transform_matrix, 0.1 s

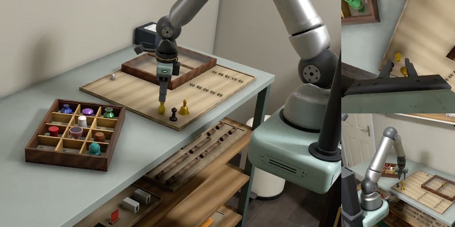R 483 102 77, 0 0 -100, 50 -86 0, 38. Camera -344 1392 834, 46 -75 -47, -83 -56 8
matrix: 0.864 0.503 -0.001 0.483 0.503 -0.864 0.005 0.102 0.001 -0.005 -1.000 0.077; gripper: 0.038

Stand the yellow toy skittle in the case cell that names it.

matrix: 0.864 0.503 -0.005 0.483 0.503 -0.864 -0.003 0.101 -0.006 0.000 -1.000 0.065
